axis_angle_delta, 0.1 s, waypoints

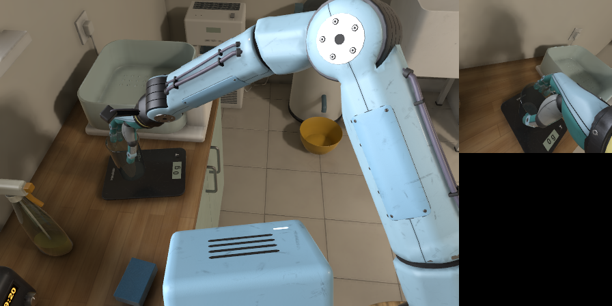R 625 552 945, -22 25 -94, 75 66 0, 68, tips 15 8 125, 21 90 125, 4 91 125, -12 87 122, -27 89 109. Camera 62 223 1598, 66 8 -75, 10 -99 -1

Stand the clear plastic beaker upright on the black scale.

position: 2.2 -0.4 -0.1; rotation: -0.19 0.21 0.96 0.5; gripper: 5.3; thumb: 0.1 1.5 0.0; index: -0.1 -1.2 0.0; middle: 0.0 -0.4 0.0; ring: 0.0 0.0 0.0; little: 0.0 0.0 0.0
